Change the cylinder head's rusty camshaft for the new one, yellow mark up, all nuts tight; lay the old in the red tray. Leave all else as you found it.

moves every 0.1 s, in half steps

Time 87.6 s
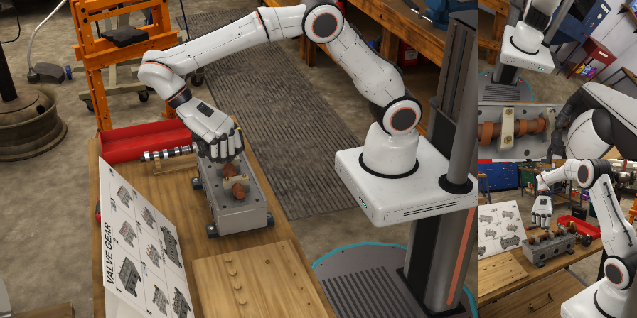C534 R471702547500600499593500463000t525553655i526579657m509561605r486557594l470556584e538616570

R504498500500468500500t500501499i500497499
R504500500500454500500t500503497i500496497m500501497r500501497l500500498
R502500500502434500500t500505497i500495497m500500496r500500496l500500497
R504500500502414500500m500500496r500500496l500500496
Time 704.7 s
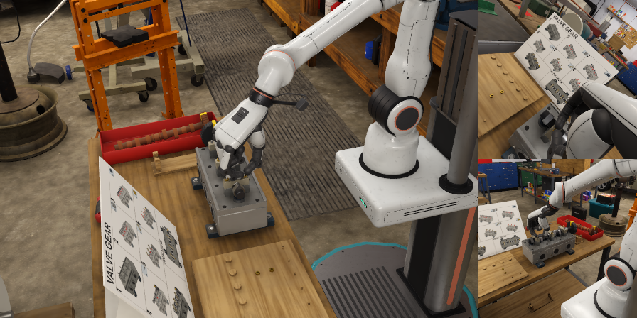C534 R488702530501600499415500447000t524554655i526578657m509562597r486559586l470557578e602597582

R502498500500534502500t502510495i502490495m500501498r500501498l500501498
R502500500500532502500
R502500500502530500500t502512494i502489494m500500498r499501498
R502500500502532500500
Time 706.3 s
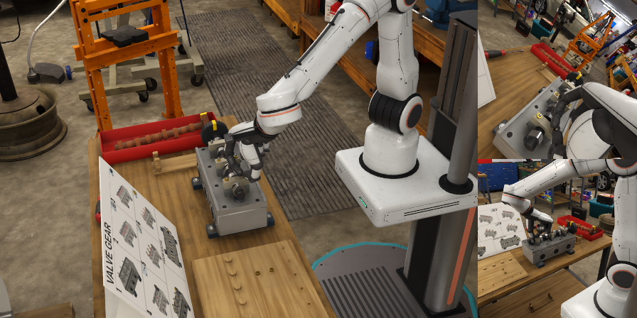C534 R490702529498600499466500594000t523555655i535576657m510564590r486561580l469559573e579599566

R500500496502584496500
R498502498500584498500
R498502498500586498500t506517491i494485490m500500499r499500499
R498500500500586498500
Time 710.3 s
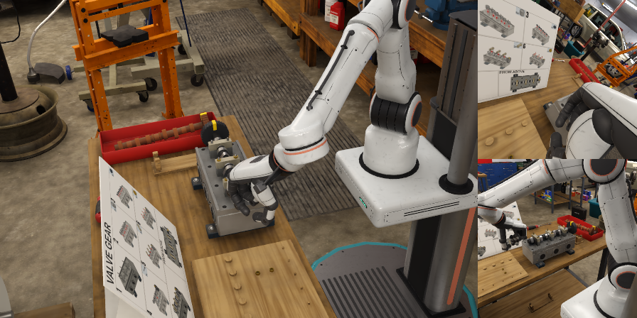C534 R493707493501600501424500565001t524549655i525584657m509561605r486557594l470556584e574603552

R504532476496420502500
R504532476496422502500
R502530478496424502500
R502530478496424500500
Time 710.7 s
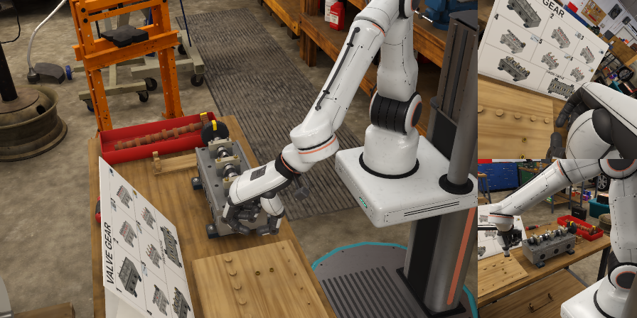C534 R493715488501600501401501511001t524549655i525584657m509561605r486557594l470556584e579600560

R502530478496424500500
R502528480496430502500
R502526482496438502500
R502530486496448500500
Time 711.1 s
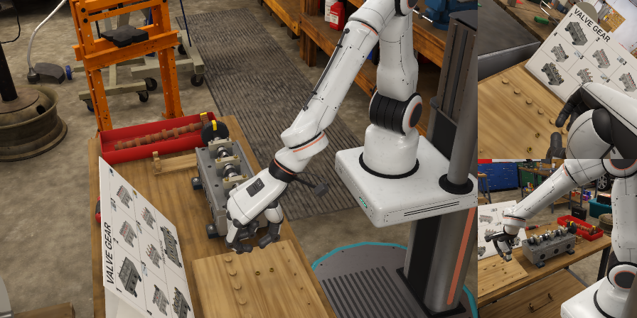C534 R493722483500600501408501461001t524549655i525584657m509561605r486557594l470556584e579599563

R500540490496462500500
R500538496496476500500
hold
hold
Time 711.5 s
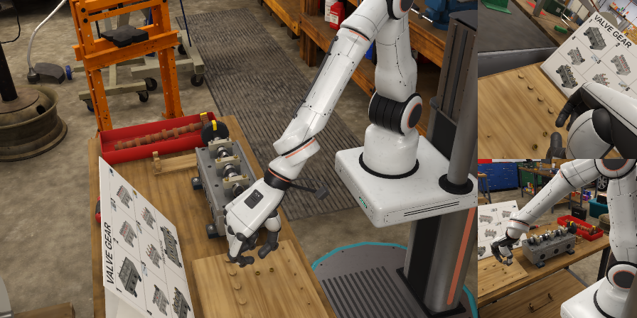C534 R493728481500600500415500448001t524549655i525584657m509561605r486557594l470556584e576600561

hold
R500500502
hold
hold
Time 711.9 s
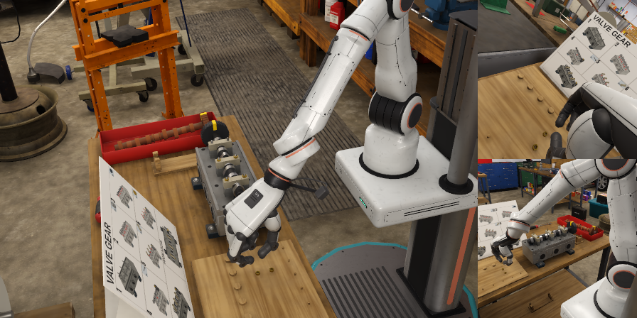C534 R493728481500600500415500448001t524549655i525584657m509561605r486557594l470556584e576600561

R502518496500504500500
R504536490500506500500
R504540490500506500500
R504528496
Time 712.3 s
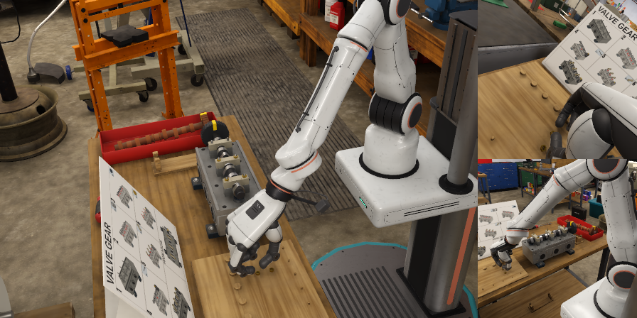C534 R494735479501600500413501451001t524549655i525584657m509561605r486557594l470556584e573602557

R502518500
R500514502
R500506502
hold
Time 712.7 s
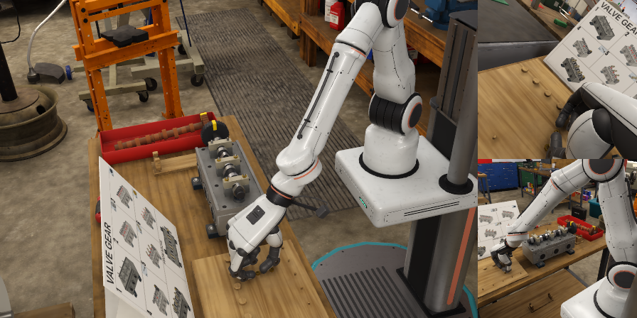C534 R494738479501600500413500451001t524549655i525584657m509561605r486557594l470556584e571603555

hold
Rt500505500i501495500
hold
Ri501495500
Rt500504500i501495500
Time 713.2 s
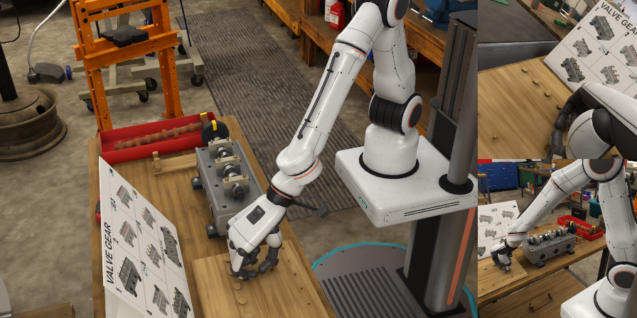C534 R494738479500600500413500451000t524554655i526580657m509561605r486557594l470556584e571603555

Rt500499499i499499499
Rt501501498i500498498m500501498r500500498l500500498
Rm500500496r500500496l500500496
Rt500503499i500498499m500500495r500500496
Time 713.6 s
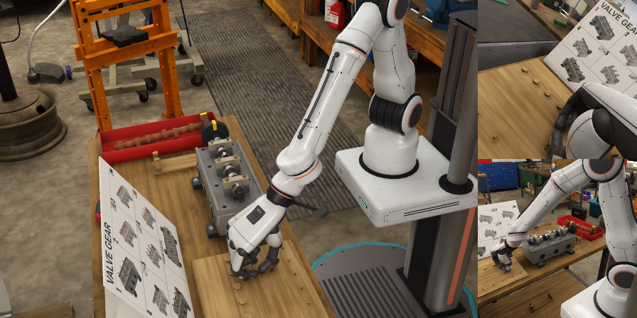C534 R494738479500600500413500451000t525553654i526579656m509562603r486557592l470556582e571603555

R500494502i500498500m500500495r500500496l500501497
R500484502m500500496r500501496l500501498
R498472504500498502500
R494460508500494502500
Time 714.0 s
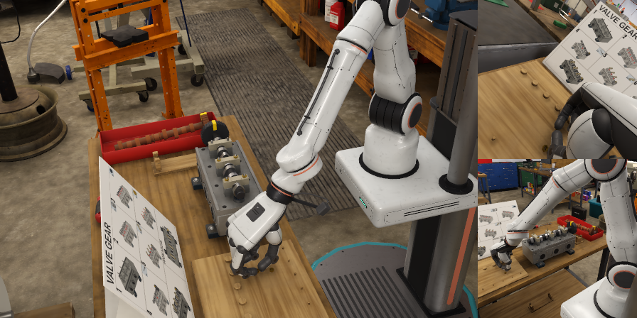C534 R494735479500600500413500451000t524553655i526579657m509562598r486558587l469557579e572602557

R490458514500492500500
R484460516500490498500
R482464518500488498500
R484468518500486500500
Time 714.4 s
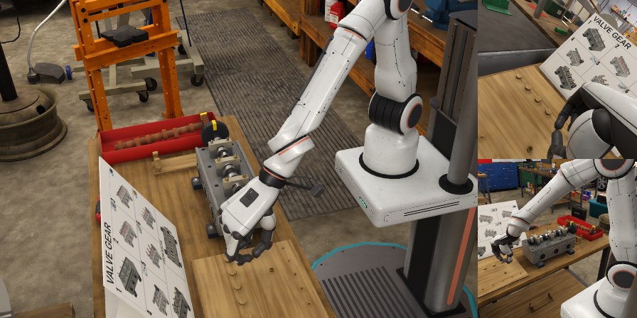C534 R490726482500600500417500444000t524553655i526579657m509562598r486558587l469557579e575600562

R484468520500486500500
R482468520500486500500
R478464520500484500500
R476462522500482500500
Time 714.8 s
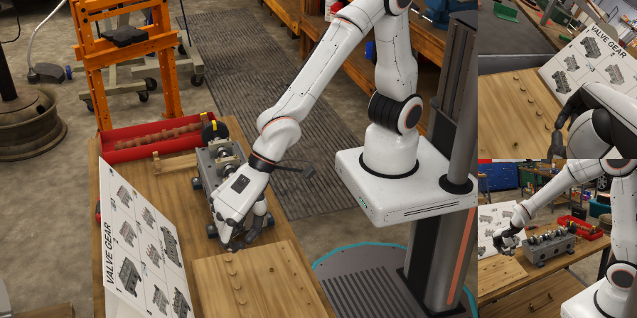C534 R486719486500600500424500435000t524553655i526579657m509562598r486558587l469557579e576599565

R474458524500480498500
R468448528500476498500
R464440534498474500500
R458432542498470500500
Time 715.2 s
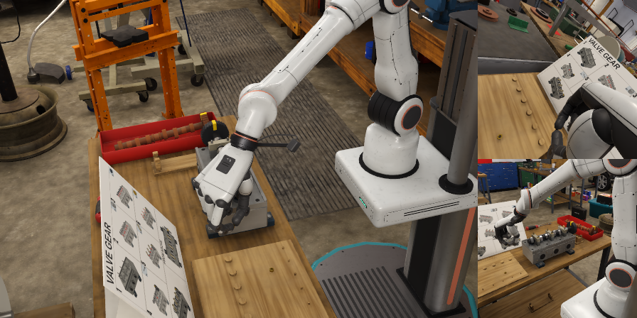C534 R479709491500600499436500423000t524553655i526579657m509562598r486558587l469557579e576599569

R452426550500464500500
R452438564500460498500
R456456582500458498500
R460478596502460498500
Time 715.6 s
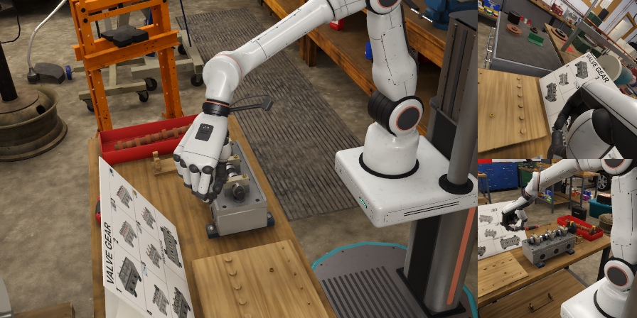C534 R469695505499600499461498408000t524554655i526579657m509562598r486558587l469557579e570600571

R466492602502462498500
R470500606502462498500
R470502608502462498500
R470504606502462496500
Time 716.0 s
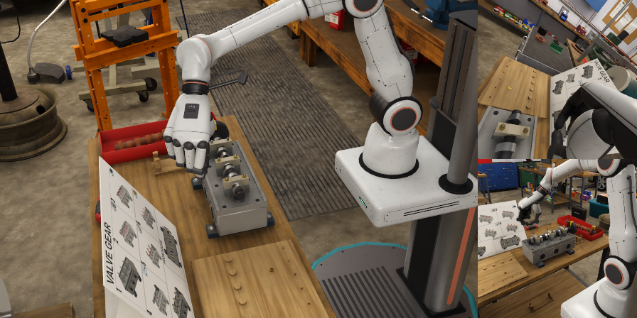C534 R462694526498600498489498401000t524554655i526579657m509562598r486558587l469557579e560603575

R470504606504462496500
R478504608504460496500
R488504608504460496500
R508504606504460498500
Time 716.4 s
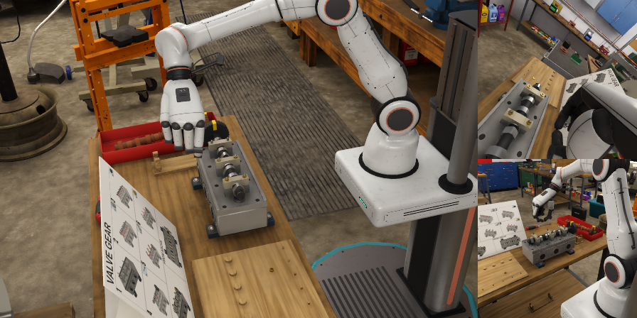C534 R457694549499600497519498402000t524554655i526579657m509562598r486558587l469557579e547610580

R530504602504462498500
R538506584506468496500
R534510564506474494500
R524516540506482494500
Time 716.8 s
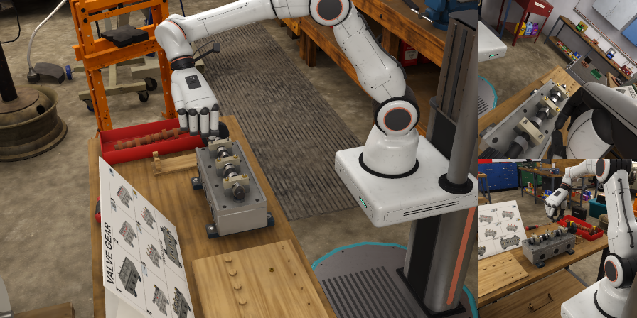C534 R463695567498600497543499410000t524554655i526579657m509562598r486558587l469557579e546611585

R514524522
R508520508504498496500
R504510504
hold
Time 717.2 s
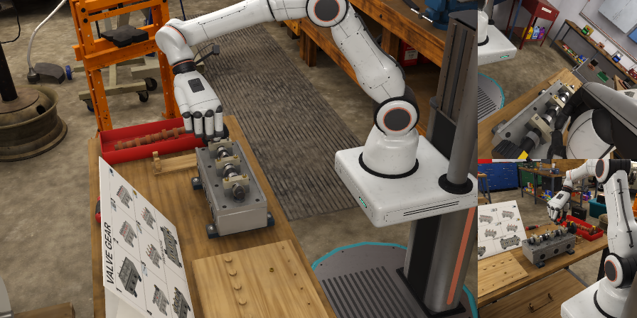C534 R464698570500600499546499411000t524554655i526579657m509562598r486558587l469557579e544612585

hold
R504498500
hold
hold
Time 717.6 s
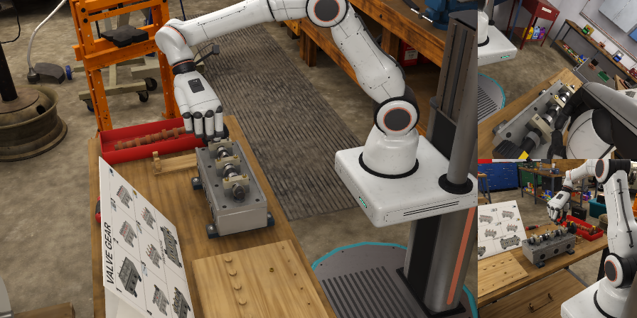C534 R465698570500600499546499411000t524554655i526579657m509562598r486558587l469557579e544612585

R504498498
hold
hold
hold
Rt501503499i500496498m500501499r499501499l501500499
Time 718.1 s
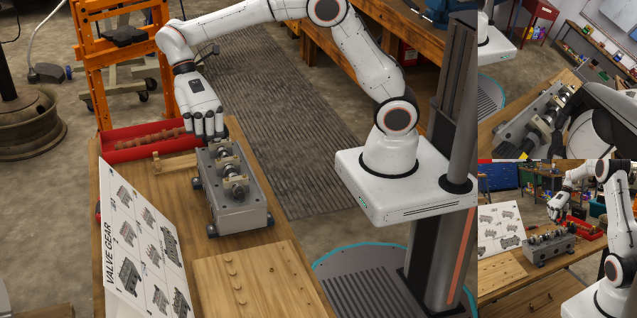C534 R465698570500600500546499411000t524554655i526579657m509562598r486558587l469557579e544611585

R502502502t501504499m500501497r499501497l501501498
R502504502i501496498m500501496l500501497
R504504502m500500496r500501497l500501497
R504504500m500500497r500501497
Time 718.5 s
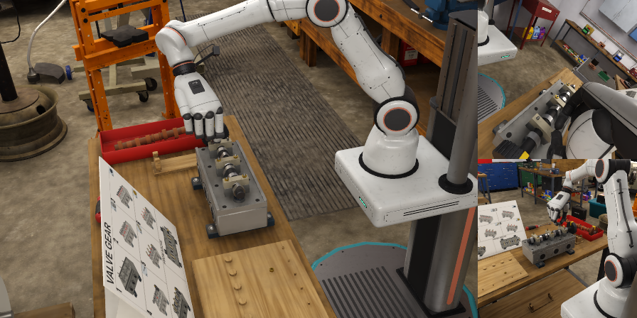C534 R465699570500600499546499411000t524553655i526579657m509563594r486559584l469558576e544612585

R502504500l501500498
R502504500
R502506500
R502498500
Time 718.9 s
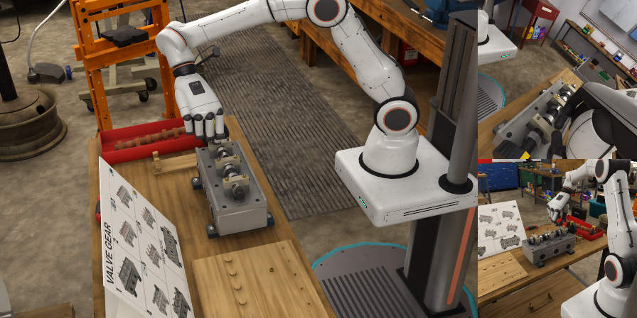C534 R465700570500600500546499411000t524553655i526578657m509563592r486560582l469558574e544612585

hold
hold
hold
hold
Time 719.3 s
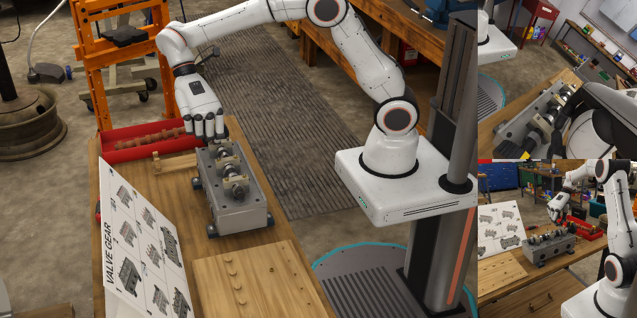C534 R465700570500600499546499411000t524553655i526578657m509563592r486560582l469558574e544612585

hold
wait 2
R504496502500498502500
R504498502
R504502502
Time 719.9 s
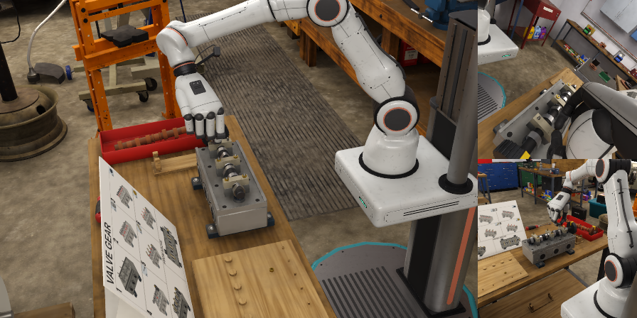C534 R465700570499600499547500411000t524553655i526578657m509563592r486560582l469558574e545611585

R502504500
R502504500
R502504500i500497499
Rt501503498i500498499m500500501r500500501l500500501
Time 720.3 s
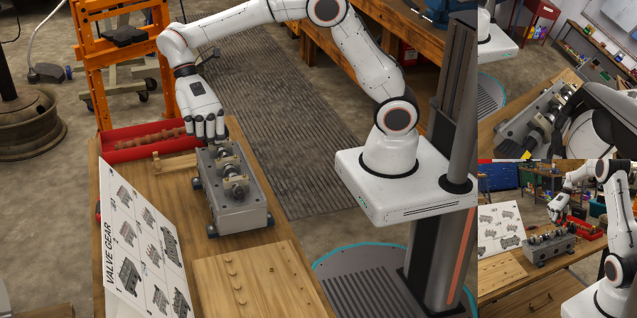C534 R465701570499600500546500411000t524553655i526578657m509563592r486560582l469558574e544611585

Rm500500502r500500502l500500502
hold
R502500500500502500500t500504498m500500502
R502498500500514500500t501506497i501495498m500500501l501500500
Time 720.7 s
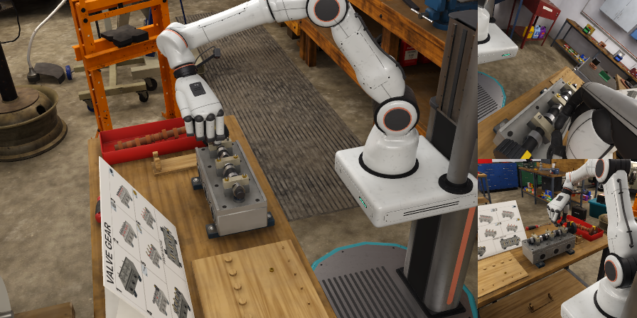C534 R465701570500600500545500411000t524553655i526578657m509562594r486559584l469558576e544612585

R502498502500530500500t501508496i501493497m500501498r500501498l501500498
R502498502500556502500i501494497m500501497r500501497l501501497
R502498504500580502500i501493496m500501496l500501497
R502498504500592502500t502509496i502492496r499501497
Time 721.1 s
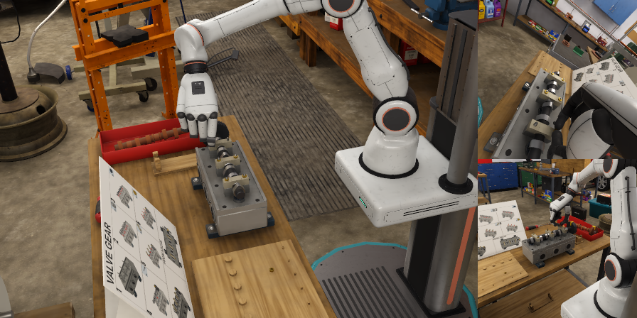C534 R465701570501600500499500400000t524554655i526578657m509564591r486560581l469559573e553606586

R504498504500592504500t502509496m500500498
R504498504500590504500
R504498504500588504500i501492496
R506498502500582504500
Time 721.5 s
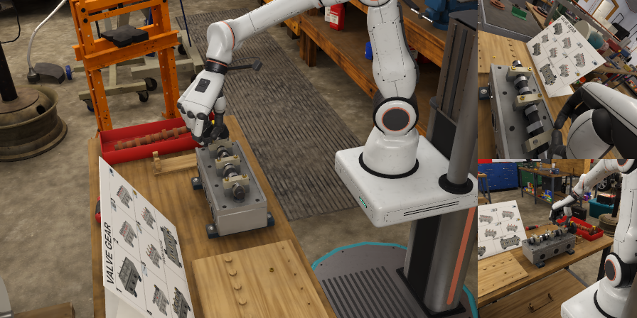C534 R465701571501600500443501418000t524554655i527579657m509564589r485561580l469559573e573599583

R504498502502574504500
R504498502502566504500
R504498500502554504500
R504498500502548502500
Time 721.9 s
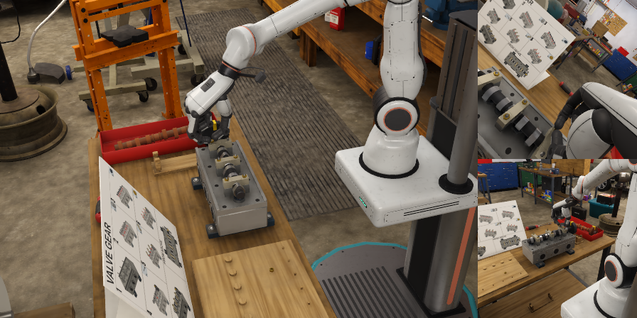C534 R465701571501600500408500460000t524554655i526579657m509563589r485561580l469559573e586597580

R504498500502544502500
R504498500502540502500
R504498500502538502500
R504498500502534500500
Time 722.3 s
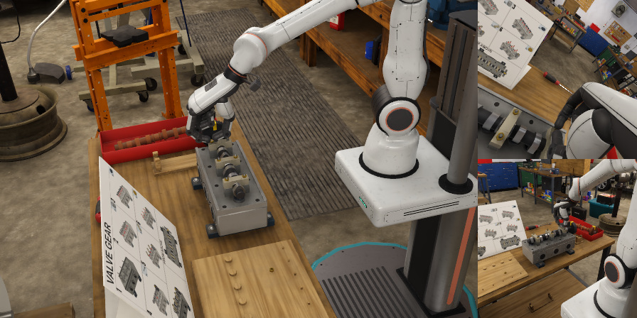C534 R465701571500600500401500490000t524554655i526579657m509563589r485561580l469559573e592597579

R504498500502534500500
R504498502502534500500
R504498502502536500500
R502498500502538500500
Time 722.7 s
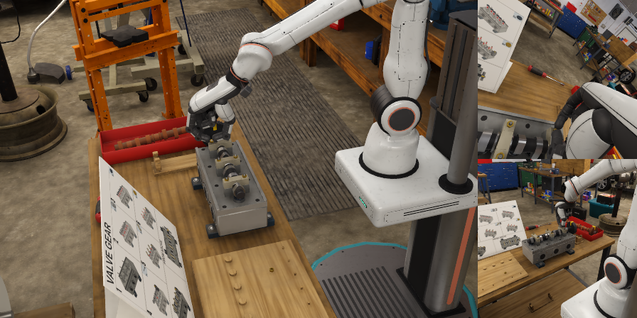C534 R466701571501600499401501516000t524554655i526579657m509563589r485561580l469559573e594597579

R502498500502544500500
R504498500502550500500
R504498500502554500500
R504498500502566500500
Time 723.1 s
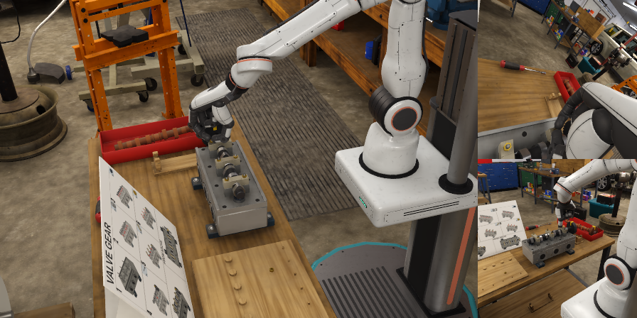C534 R466701571500600499415501553000t525554655i526579657m509563589r485561580l469559573e591597578

R504498498502576500500
R504500496502582498500
R504500496502584498500
R504500496502588498500
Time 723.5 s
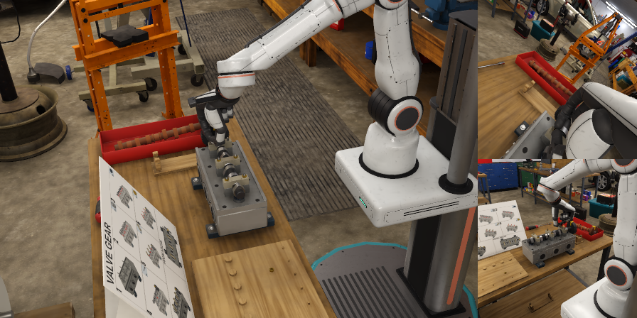C534 R467701571499600499463500593000t525555655i526579657m509563589r485561580l469559573e577598574

R502500496500590498500
R502502496500592496500
R500502496500594496500
R500500496500598498500
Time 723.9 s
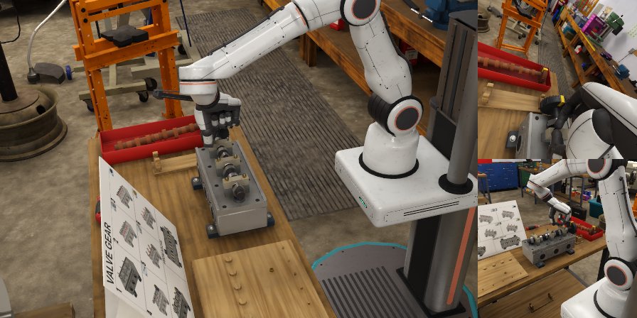C534 R467701570499600499532501595000t525555655i526579657m509563589r485561580l469559573e558605567

R500500496500602498500
R500500498498604498500
R498500498498602498500
R498500498498604498500
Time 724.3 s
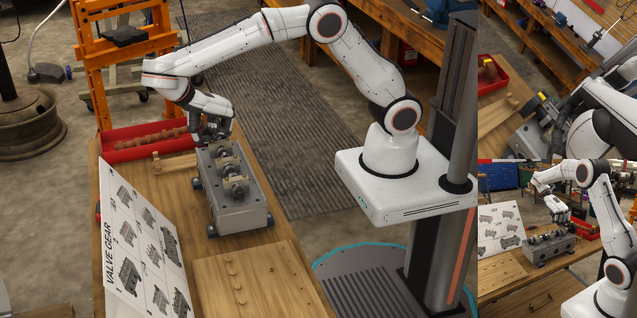C534 R466701569500600500590500544000t525555655i526579657m509563589r485561580l469559573e540615568

R498500498498604500500
R498500500498600500500
R498500500496596500500
R500500500496592500500
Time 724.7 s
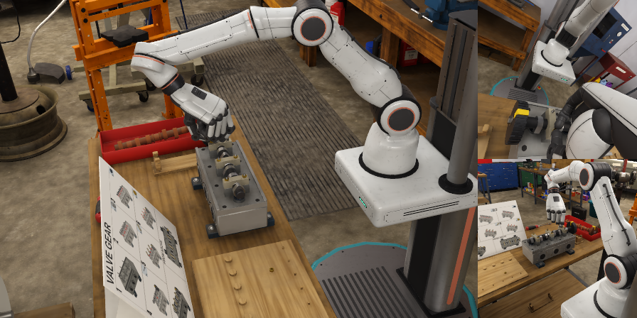C534 R465701569500600500596500472000t525554655i526579657m509563589r485561580l469559573e533620576

R500500502498586502500
R500500502498560502500
R502500500496526502500t500508496
hold
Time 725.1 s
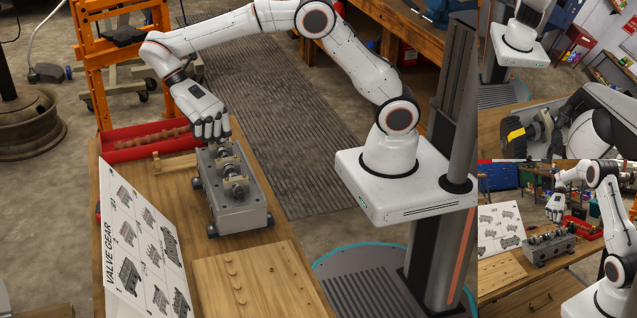C534 R465701569500600500579500439000t525554655i526579657m509563589r485561580l469559573e536617581

hold
R502500500500490502500t500507497
R502500500500476502500t500503498i501496498
R504500500500450500500t500499500i500501500
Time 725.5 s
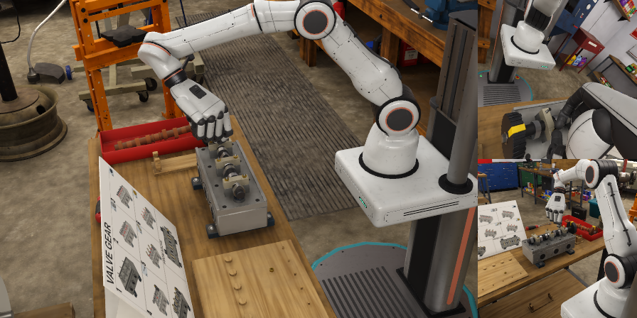C534 R465701569499600499587500450000t525554655i526579657m509563589r485561580l469559573e536618580

R504500500500426500500
R504500498500412500500t500498500i499502500
R504500498502406498500t500497500i499503500
R504500500504402498500t500496500i500504500
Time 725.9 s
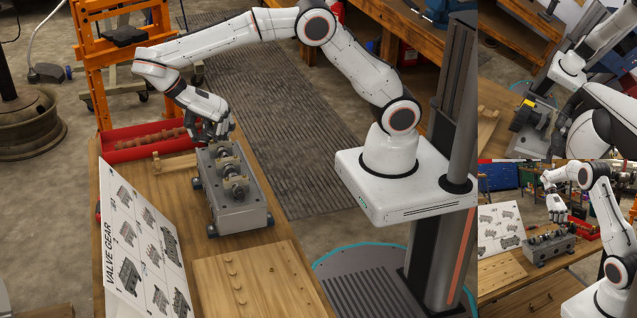C534 R466702569499600498599501515000t524551655i526581657m509563589r485561580l469559573e534619573

R506500500504396500500t500498500m500499502r500499502l500499502
R506498502502392500500i500502500m500499505r500498503
R504498502504392500500m500498509r500499505l500500505
R502496502504396500500m500499510r500499504l500500505
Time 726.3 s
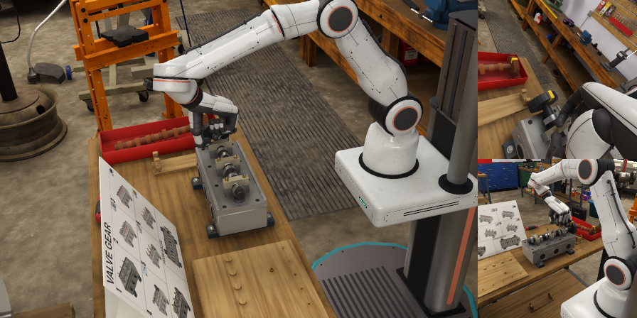C534 R466702570500600498558501582001t524550655i526584657m509562596r485559584l468558576e545612567

R504496502502394500500m500500509r500498509l502498507
R504496504502398500500m500501507l502497505
R504496504502400502500m500500503r500499507l501499503
R502496502500406502500m499500502l500500502
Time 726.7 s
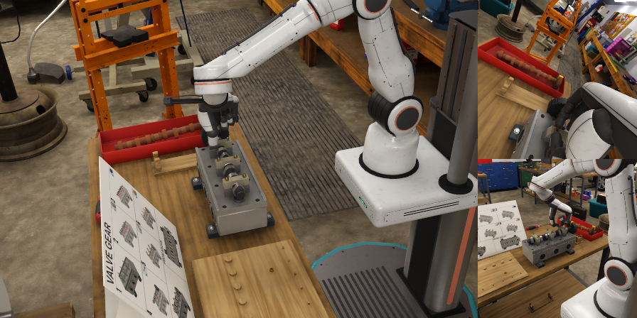C534 R467702570502600499485501599001t524550655i526584657m509562604r486557592l469556582e564602569

R502494504500410502500l500500502
R500494504500412504500
R500494504500414504500m500500501l501499501
R498494504498420504500
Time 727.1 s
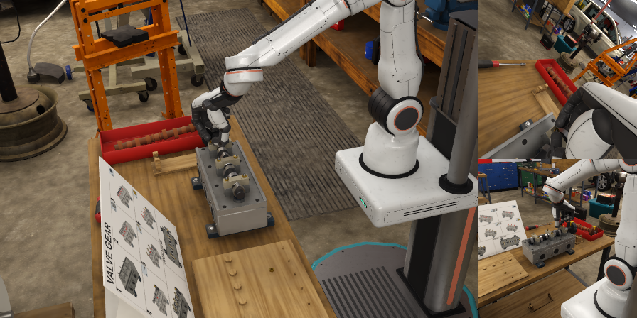C534 R466702571502600500427501568001t524550655i526584657m509561605r486557594l470556584e583597576

R498496504498424502500
R498496504498432502500
R500496504498444504500
R500496504498452504500
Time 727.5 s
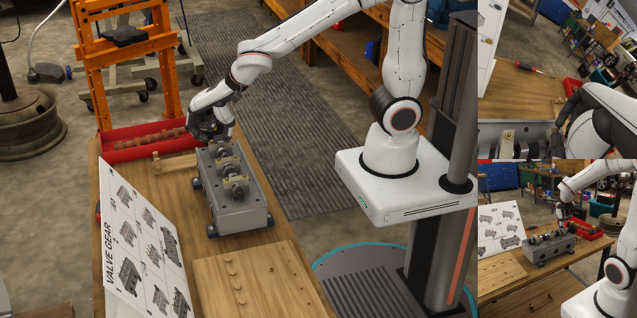C534 R466702571501600501404501527001t524550655i526584657m509561605r486557594l470555584e592597579

R500496502498458502500
R500498502498462502500
R500498500498464502500
R500498500498464502500
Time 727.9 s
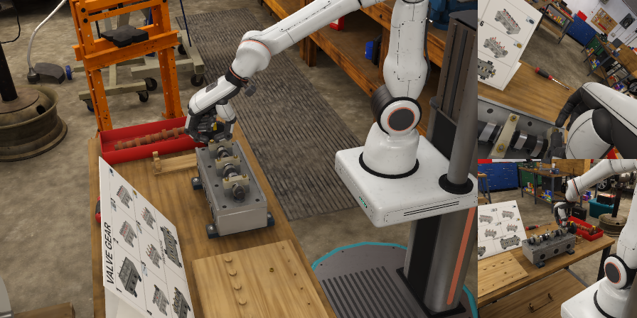C534 R466701571501600501400501498001t524550655i526584657m509561605r486557594l470555584e593597579

R498498502498464502500
R498498502498464500500
R500498500498464500500
R500498500498460500500
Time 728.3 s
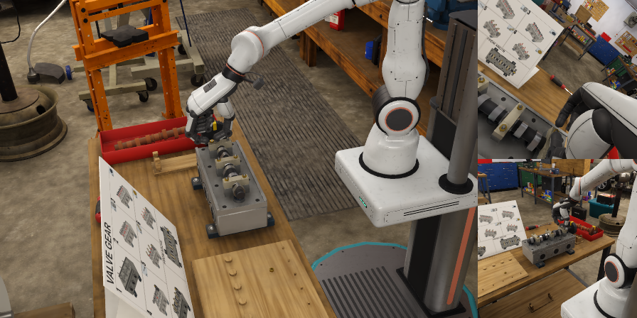C534 R465701571500600501404500471001t524550655i526584657m509561605r486557594l470555584e590597579

R498498500498456500500
R498498500498448500500
R498498500498444500500
R498500502498436500500
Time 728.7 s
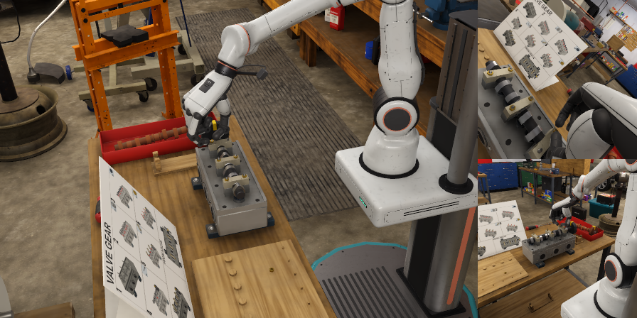C534 R465701571499600501424500435001t524550655i526584657m509561605r486557594l470555584e583597580

R500500500498426500500
R500500500498418498500
R500500500498414498500
R500500498498408496500
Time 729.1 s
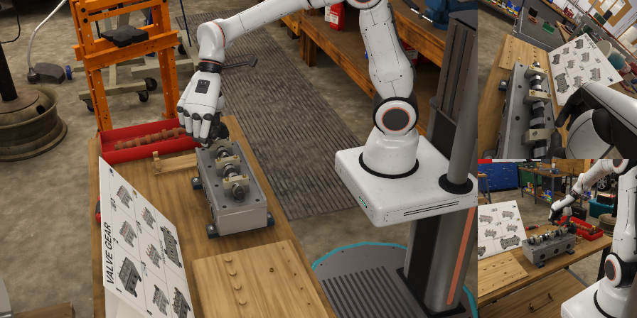C534 R465701570497600501476500403001t524550655i526584657m509561605r486557594l470555584e566601584

R500500498498406496500
R500500498498422496500
R500500498500460496500
R502500500500490496500
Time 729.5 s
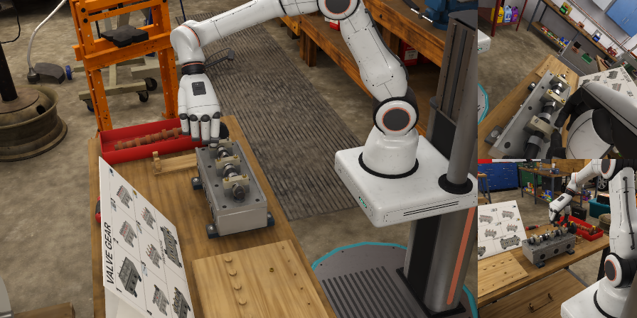C534 R464701570498600500521500402001t524550655i526584657m509561605r486557594l470555584e551607586

hold
hold
hold
R502498500500502498500t500502500i500497500
